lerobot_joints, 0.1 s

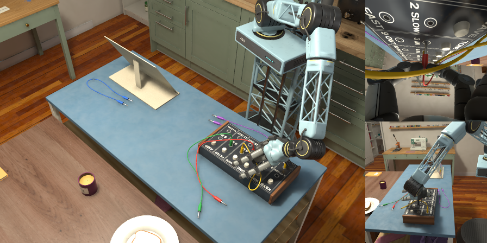R joints -67 60 -13 79 -24 79 52, 526 473 117, 20 -74 -65, 96 28 -2, 5, tips 0 -18 158, 30 126 155, 0 10 161, -30 126 155. Torso joints 592. Base. Camera 1332 1197 1325, -38 -60 -70, -84 54 0
{"j1.pos": -66.9, "j2.pos": 60.0, "j3.pos": -13.3, "j4.pos": 79.0, "j5.pos": -24.0, "j6.pos": 78.7, "j7.pos": 52.4, "grip.pos": 3, "thumb_x.pos": 0.0, "thumb_y.pos": -18.0, "thumb_z.pos": 158.4, "index_x.pos": 30.3, "index_y.pos": 126.0, "index_z.pos": 155.2, "middle_x.pos": 0.0, "middle_y.pos": 10.1, "middle_z.pos": 161.0, "ring_x.pos": -30.3, "ring_y.pos": 125.7, "ring_z.pos": 155.3, "t1.pos": 592.0, "forward.pos": 0.0, "left.pos": 0.0, "turn_left.pos": 0.0}

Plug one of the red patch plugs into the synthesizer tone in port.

{"j1.pos": -67.0, "j2.pos": 60.4, "j3.pos": -13.2, "j4.pos": 78.4, "j5.pos": -23.9, "j6.pos": 79.0, "j7.pos": 52.5, "grip.pos": 0, "thumb_x.pos": 0.0, "thumb_y.pos": -9.9, "thumb_z.pos": 153.4, "index_x.pos": 30.3, "index_y.pos": 126.1, "index_z.pos": 155.1, "middle_x.pos": 0.0, "middle_y.pos": -2.9, "middle_z.pos": 152.1, "ring_x.pos": -30.3, "ring_y.pos": 125.8, "ring_z.pos": 155.2, "t1.pos": 592.0, "forward.pos": -0.1, "left.pos": 0.0, "turn_left.pos": 0.0}
